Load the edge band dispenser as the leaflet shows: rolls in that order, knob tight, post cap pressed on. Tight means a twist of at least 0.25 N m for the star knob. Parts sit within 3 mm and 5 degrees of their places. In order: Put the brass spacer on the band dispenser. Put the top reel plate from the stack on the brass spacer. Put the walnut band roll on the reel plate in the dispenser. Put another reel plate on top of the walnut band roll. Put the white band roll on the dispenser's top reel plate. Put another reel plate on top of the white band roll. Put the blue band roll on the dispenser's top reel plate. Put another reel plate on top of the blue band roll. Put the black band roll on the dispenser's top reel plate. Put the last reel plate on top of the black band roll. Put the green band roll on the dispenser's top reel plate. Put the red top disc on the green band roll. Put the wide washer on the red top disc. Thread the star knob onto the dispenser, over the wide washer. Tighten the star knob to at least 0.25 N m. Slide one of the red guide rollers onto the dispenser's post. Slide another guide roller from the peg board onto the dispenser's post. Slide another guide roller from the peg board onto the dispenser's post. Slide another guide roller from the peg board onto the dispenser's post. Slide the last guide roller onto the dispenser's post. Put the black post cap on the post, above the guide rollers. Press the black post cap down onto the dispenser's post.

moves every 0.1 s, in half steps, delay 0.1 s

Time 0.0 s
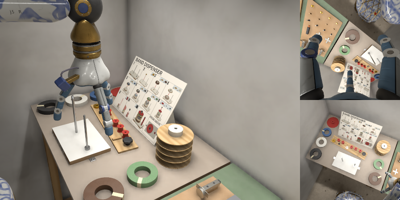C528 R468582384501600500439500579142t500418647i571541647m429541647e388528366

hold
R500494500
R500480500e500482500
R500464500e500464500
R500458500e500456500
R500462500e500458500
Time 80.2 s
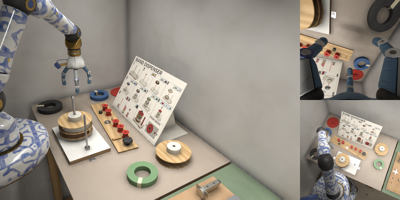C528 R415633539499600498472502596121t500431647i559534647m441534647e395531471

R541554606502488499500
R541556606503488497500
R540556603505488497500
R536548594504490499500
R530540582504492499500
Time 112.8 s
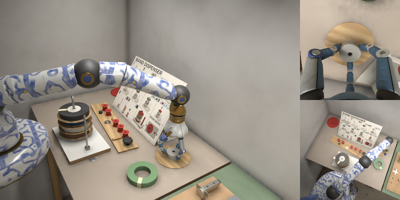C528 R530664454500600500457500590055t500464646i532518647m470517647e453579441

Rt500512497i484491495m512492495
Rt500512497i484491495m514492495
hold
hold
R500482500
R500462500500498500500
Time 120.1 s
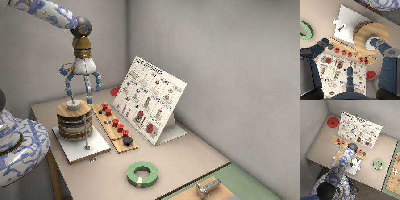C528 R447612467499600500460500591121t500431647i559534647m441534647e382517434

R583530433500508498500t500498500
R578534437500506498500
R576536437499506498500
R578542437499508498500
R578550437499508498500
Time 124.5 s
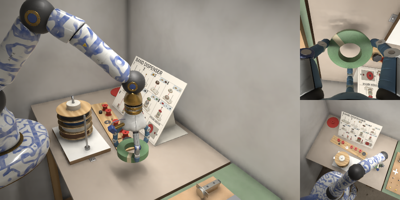C528 R489642433501600500475501597107t500438647i554531647m449529647e421532433

R430428554
R430434556500498502500
R429440558500496502500
R427446558
R428450556
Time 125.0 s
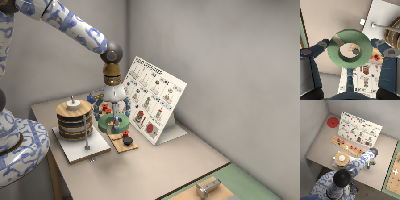C528 R471624448501600500473501596107t500438647i554531647m449529647e399521435

R427456558
R424462561501498502500
R421470564
R419476566500496502500
R419482568
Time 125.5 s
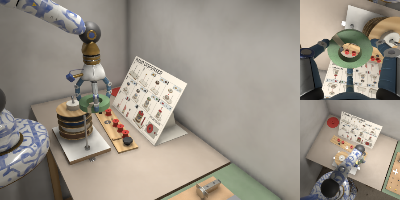C528 R450613464501600500472500596107t500438647i554531647m449529647e381517433

R419486566
R424488561501498502500
R432492555
R447508544501498502500
R463524532
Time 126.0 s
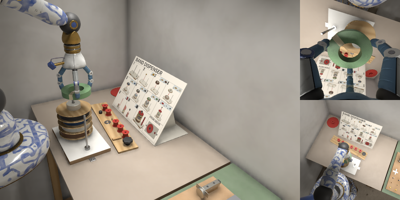C528 R429609480501600500470501595107t500438647i554531647m449529647e371516431

R479534517
R494532507
R500520500
hold
hold
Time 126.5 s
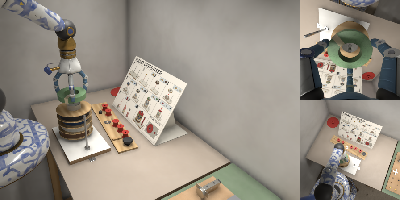C528 R424617484500600500470500595107t500438647i554531647m449529647e373516433

hold
R502512500498500500500
R501524502
R501532502
R500532500
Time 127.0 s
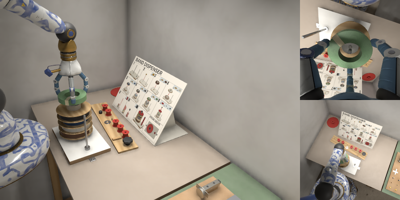C528 R424620485500600499469501595107t500438647i554531647m449529647e375516434

R500528500500500498500
R500526500
R500524500
R500522500t500510501i486493501m513493500
Rt500503500i495498500m505498500
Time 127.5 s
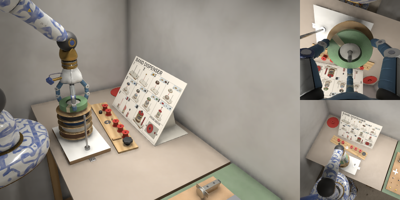C528 R424628485501600499469501595107t500438647i554531647m449529647e379517437

Rt500499500i501500500m499500500
R500498498t500499500i501501500m499501500
R500496500t500498500i502501500m499501500
R500496500t500498500i502501500m498501500
Rt500494500i505502500m494504500
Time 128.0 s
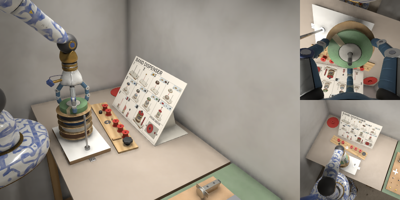C528 R424629485501600499469501595111t500436647i556533647m447530647e380517437

R500498500t500492500i507504500m491505500
Rt500494500i505503500
Ri502501500
hold
R500498500
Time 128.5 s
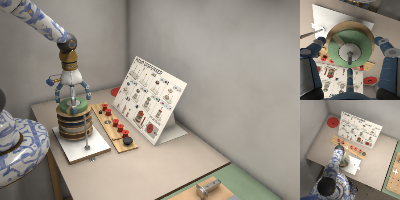C528 R424629485501600499469501595128t500428647i562536647m438535647e380517437

R500486500
R500470500
R500452498
R500438498
R500430500
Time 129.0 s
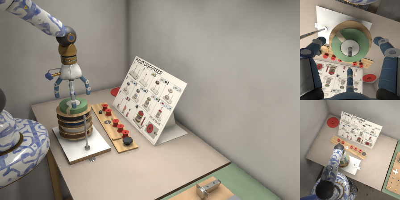C528 R425621485501600499469501595128t500428647i562536647m438536647e376516435

R500428502
R500442500
R500460500
R502480500
hold
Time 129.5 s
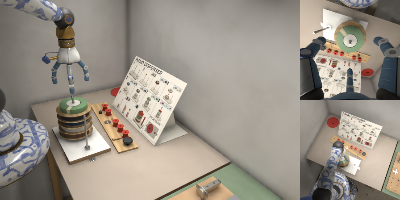C528 R424606485501600500469501595128t500428647i562536647m438536647e369516430

hold
hold
B500501500
B502507500
B504518500
B507529500
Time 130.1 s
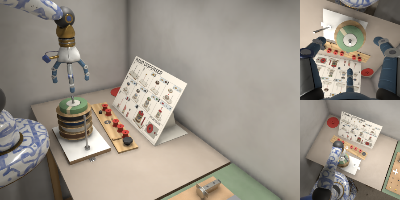C528 R424606485501600499469501595128t500428647i562536647m438536647e369516432

B510539499
B511546499
B512550500
B512549500
B511545499
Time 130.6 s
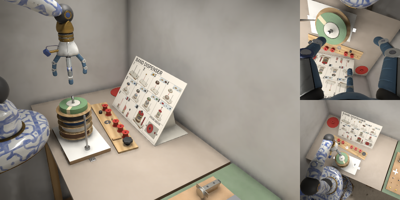C528 R417606507501600499470501595128t500428647i562536647m438536647e362516452

B509538499
B507528500
B504516500
hold
hold
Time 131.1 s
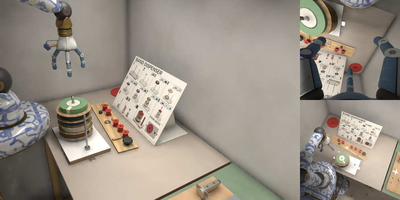C528 R411606524501600499470501595128t500428647i562536647m438536647e356516469

hold
hold
hold
hold
hold
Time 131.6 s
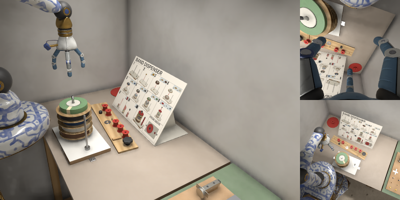C528 R411606524501600499470501595128t500428647i562536647m438536647e356516469

hold
R507508512502506500500t500506500i496498500m504498500
R518516525502512500500t500512500i491495500m509495500
R530526543504518501500t500512500i491495500m510495500
R540536560506526500500t500508500i491495500m510494500
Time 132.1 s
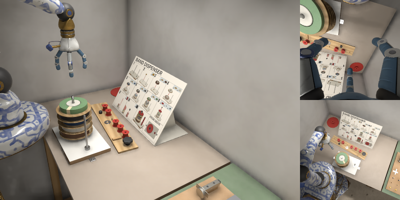C528 R414608527500600500476500597115t500435647i557533647m443533647e359516471

R551546575508534500500t500505500i491495500m510494500
R556554587510538502500t500504500i490495500m510494500
R559556592510538502500t500505500i490494500m510494500
R560556590510540502500t500507500i490494500m510494500
R560556590512540503500t500508500i490494500m510494500
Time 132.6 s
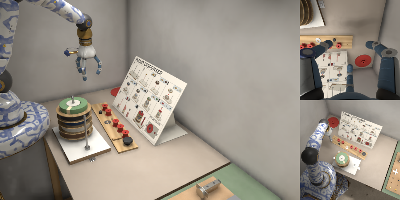C528 R427622549498600506508494599087t500444647i543525647m458524647e380521486

R561558592512540503500t500508500i490494500m509495500
R561558592512540503500t500508500i495497500m505498500
R561556592511540505500t500511500i495497500m504498500
R561556592511540505500t500501499i497498499m503499499
R561556592511540505500t500505499i490495498m509495498
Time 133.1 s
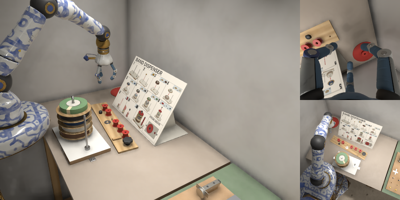C528 R443637574497599515544488589063t500458647i533519647m467519647e399536505

R559556592511540507500t500504500i499499500m501499500
R557556591511540507500t500504500
R554550580509536506500t500504501
R544542569509530504500t500502500i502501500
R534532552507522504500t500502500
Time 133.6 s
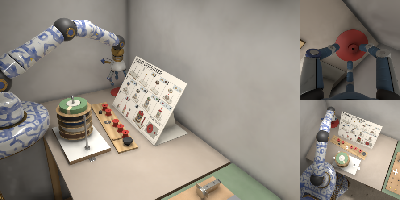C528 R458652597496597522573488567057t500462647i531518647m469518647e411562522

R522520537506514501500
R512510519504508499500
hold
hold
hold
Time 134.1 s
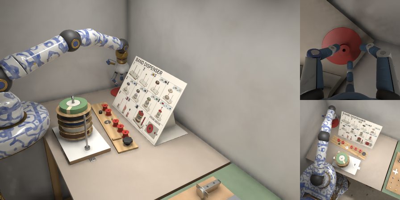C528 R462656603497597526579487560057t500463646i532518647m469518647e413575527

R500498500500500500500
R500500500
R502512500
R502526500
R500536500
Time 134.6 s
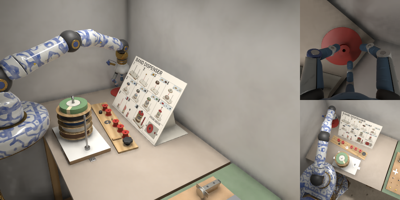C528 R462657604496597526579487560057t500463646i532518647m469518647e414576527

R498540500t500503500i498499500m503499500
R498532500t500508500i493496500m507496500
R500522500t500512500i490494500m511494500
R500512500t500512500i490494500m511494500
Rt500503500i489494500m499500500
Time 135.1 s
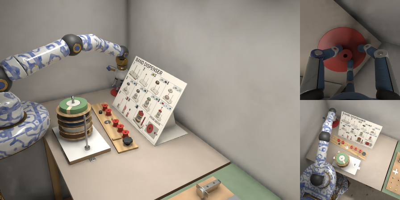C528 R462666604496597526579487560042t500471647i525514647m475516647e414580528

Rt500502499i499500499m503496498
Rt500505498i497499498m507492496
Rt500509497i495497496m512489495
Ri493496496m513489494
Rt500509497m512490495
Rm511489495
